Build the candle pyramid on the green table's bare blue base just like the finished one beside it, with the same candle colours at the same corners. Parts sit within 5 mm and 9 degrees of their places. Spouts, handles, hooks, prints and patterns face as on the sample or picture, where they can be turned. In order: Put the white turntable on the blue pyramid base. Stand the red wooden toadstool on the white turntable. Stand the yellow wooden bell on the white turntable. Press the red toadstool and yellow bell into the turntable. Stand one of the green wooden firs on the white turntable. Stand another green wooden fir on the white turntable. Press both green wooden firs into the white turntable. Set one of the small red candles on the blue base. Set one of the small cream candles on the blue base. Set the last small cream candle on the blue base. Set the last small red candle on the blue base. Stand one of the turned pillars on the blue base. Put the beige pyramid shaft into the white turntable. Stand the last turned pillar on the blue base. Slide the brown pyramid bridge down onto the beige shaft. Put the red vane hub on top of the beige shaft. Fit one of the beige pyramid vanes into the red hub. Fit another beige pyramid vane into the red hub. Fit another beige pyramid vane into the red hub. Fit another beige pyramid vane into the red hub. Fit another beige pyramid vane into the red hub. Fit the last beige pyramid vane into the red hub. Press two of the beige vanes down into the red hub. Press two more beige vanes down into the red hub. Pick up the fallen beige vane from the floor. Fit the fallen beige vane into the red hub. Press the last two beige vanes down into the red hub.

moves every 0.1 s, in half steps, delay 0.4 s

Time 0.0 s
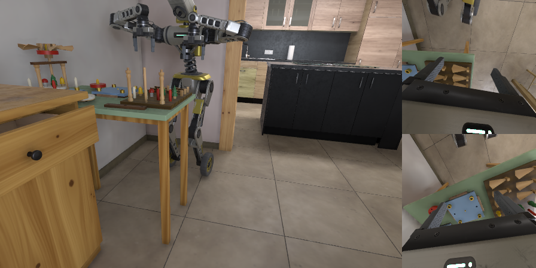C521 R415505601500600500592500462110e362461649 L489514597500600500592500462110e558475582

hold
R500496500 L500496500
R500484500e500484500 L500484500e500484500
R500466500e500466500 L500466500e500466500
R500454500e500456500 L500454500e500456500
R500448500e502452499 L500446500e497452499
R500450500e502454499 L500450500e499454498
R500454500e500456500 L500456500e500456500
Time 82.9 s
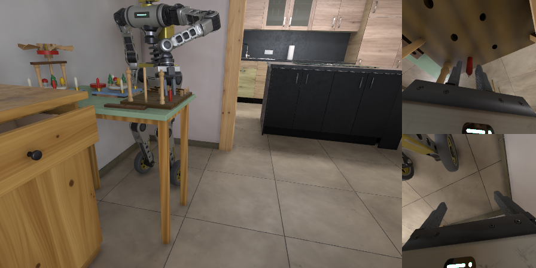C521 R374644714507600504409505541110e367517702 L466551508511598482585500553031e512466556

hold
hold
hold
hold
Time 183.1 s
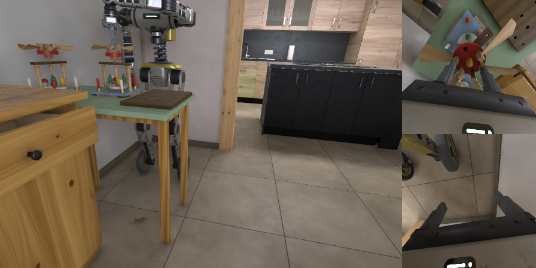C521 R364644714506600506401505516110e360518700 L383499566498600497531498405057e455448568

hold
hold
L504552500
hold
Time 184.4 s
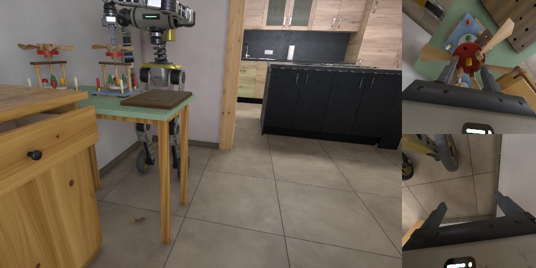C521 R364644714506600506401505516110e360517700 L383496566500600500534500406057e455447568

L500502500500416500500
L499506498500422500500
L499512498500442500500
L500516500500462500500
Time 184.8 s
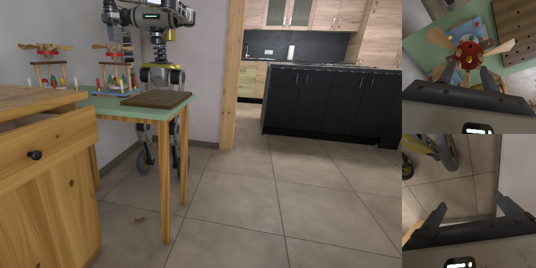C521 R364644714506600506401505516110e360517700 L383493566499600500577500436054e455444568

L500512500500482500500
hold
hold
hold
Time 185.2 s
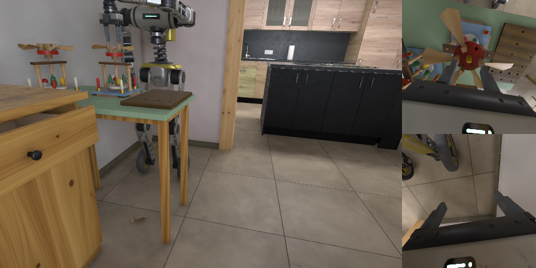C521 R364644714506600506401505516110e360517700 L383495566500600500597500477054e455445568

L503506501
L503510501
L502516499
L500520500
L500528500
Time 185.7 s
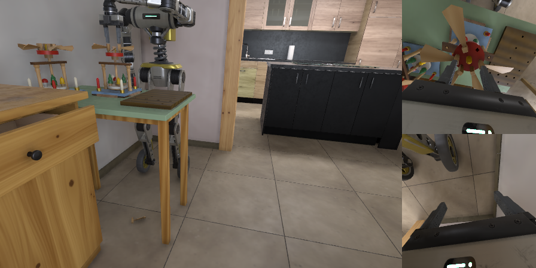C521 R364644714506600506401505516110e360517700 L383496566500600500598500478054e455445568

L499538498501500497500
L500544500
L502548499
L502546499
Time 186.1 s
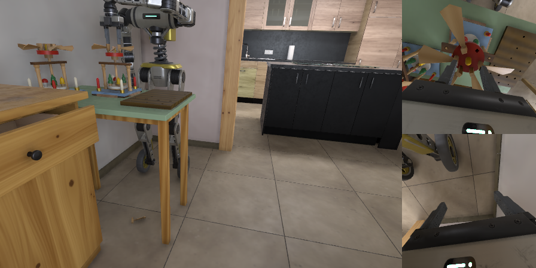C521 R364644714506600506401505516110e360517700 L383497566499600499598501478054e456446568

L502542499
hold
hold
L503518501
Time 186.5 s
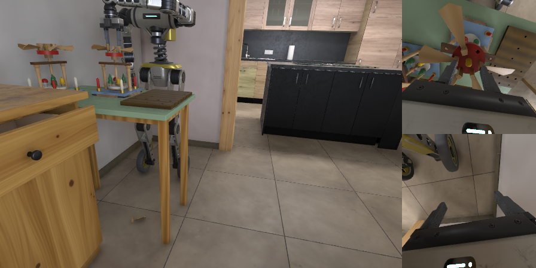C521 R364644714506600506401505516110e360517700 L383499566499600499598501478054e455447568

L504498502
L503482501502496499500
L502466499500488500500
L500468500500466500500
L500480500502442499504
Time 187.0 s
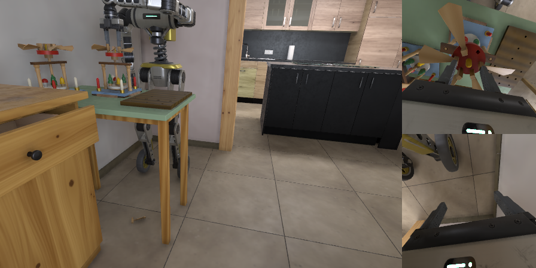C521 R364644714506600506401505516110e360518700 L383500566500600499598500478054e455447568

L500490500502424499500
L500496500500416500500
L499502498500416500500
L499506498501424497500e499492503
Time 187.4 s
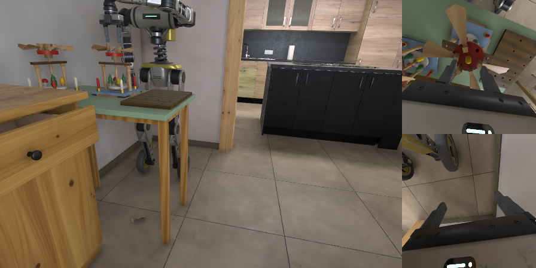C521 R364644714506600506401505516110e360517700 L383494566500600500600500497054e455444568

L500512500501444497500
L500514500500464500500
L500512500500482500500
hold
